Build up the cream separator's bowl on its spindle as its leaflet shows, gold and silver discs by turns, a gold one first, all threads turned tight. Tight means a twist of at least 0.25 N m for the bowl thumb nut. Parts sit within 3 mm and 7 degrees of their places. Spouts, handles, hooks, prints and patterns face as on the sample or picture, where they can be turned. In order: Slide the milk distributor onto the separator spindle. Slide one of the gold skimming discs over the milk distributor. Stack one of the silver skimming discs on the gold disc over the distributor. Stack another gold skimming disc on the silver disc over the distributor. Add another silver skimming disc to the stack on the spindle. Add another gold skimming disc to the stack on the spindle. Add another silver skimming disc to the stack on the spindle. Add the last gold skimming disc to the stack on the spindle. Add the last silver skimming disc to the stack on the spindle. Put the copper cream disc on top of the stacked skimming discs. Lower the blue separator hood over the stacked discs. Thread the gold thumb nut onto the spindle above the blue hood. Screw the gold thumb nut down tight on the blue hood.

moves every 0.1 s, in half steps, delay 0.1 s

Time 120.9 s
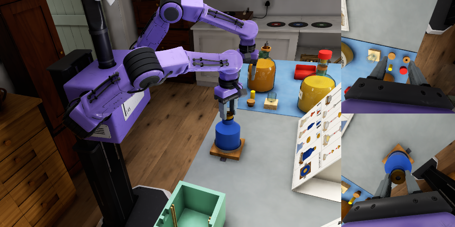C533 R536651461500600500410500457039e469572415 L569648527500600500408500540056e492560523

R498500502500636500500
R498500502500636500500
R498500502500636500500
R498500502500630500500
R498500500500592500500
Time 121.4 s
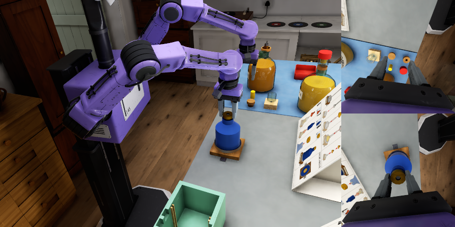C533 R535651461500600500415500553039e467569420 L569647527500600500408500540056e492560523

R498500500500542500512
R500500500500472500500e500500500
R500498500500418500500
R500498500500382500500
R500500500500368500500
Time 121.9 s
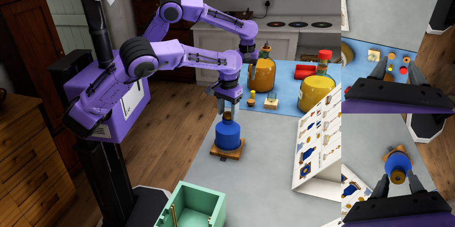C533 R535651461500600500421500562051e467568421 L569647528500600500408500540056e492560523

R500500500500364500500
R500500500500364500500
R500500500500364500500
R500500500500366500500e507512485
R500500500500364500500
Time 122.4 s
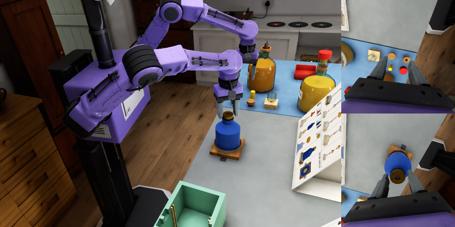C533 R535651461500600500403500478051e469572416 L569647527500600500408500540056e492560523

R500500500500364500500
R500500500500364500500
R500500500500364500500
R500500500500364500500
R500500500500364500500e504508490
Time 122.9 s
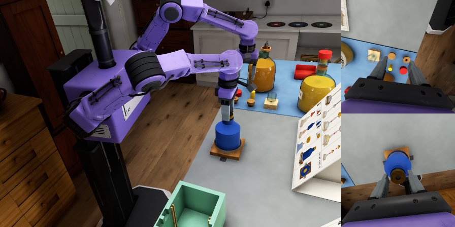C533 R535651461500600500475500403051e471575412 L569647527500600500408500540056e492560523

R500498500500366500500
R498500500500366500500
R498500500500364500500
R500500500500364500500
R500500500500364500500
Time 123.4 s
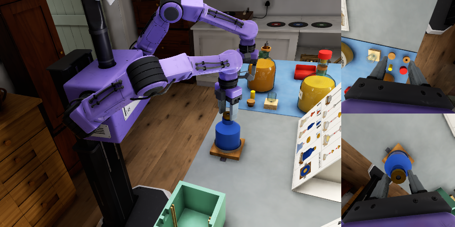C533 R535651461500600500568500427051e471577410 L569647527500600500408500540056e492559523

R500500500500364500500
R500500500500364500500e501506496
R500500500500364500500
R500500500500364500500
R500500500500364500500
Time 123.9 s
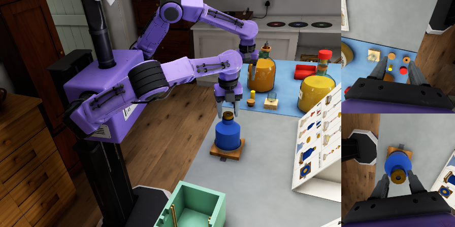C533 R535651461500600500598500517051e472579408 L569648527500600500408500540056e492560523

R500500500500364502500
R498500500498364502500
R500498500500364500500
R500498500500372500500
R500500500500410500500
